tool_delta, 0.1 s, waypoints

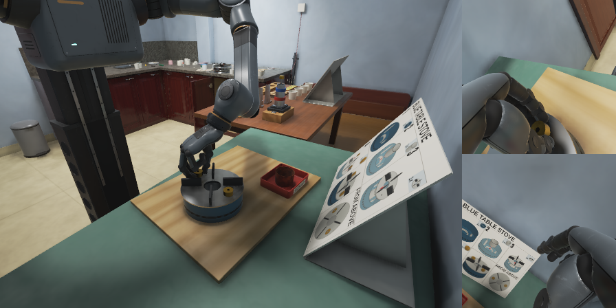R 70 -133 503, 0 100 0, 83 0 -56, 96, tips 17 -13 122, 29 106 123, 6 107 125, -18 107 121. L -94 339 534, 1 100 0, 90 -1 43, 18, tips 17 -29 124, 25 -63 125, 6 -65 125, -13 -42 57. Camera 424, 0 47 88, 100 1 0

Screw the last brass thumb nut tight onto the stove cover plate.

R500500501 L499500501500500499503t501501500i500497500m500497500r500501500
